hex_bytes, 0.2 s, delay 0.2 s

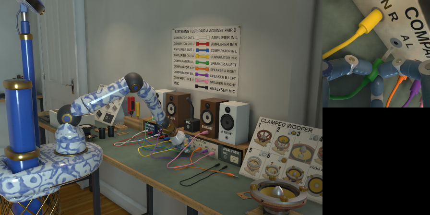R 154 617 1838, 58 73 37, 77 -34 -53, 11, tips 0 -15 133, 10 6 130, -12 8 133. Base. Camera 642, 0 20 98, 100 0 0

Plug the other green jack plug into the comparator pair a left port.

82B81F81080F7DA80CFF18008008007FD7F37FC802810804800800800
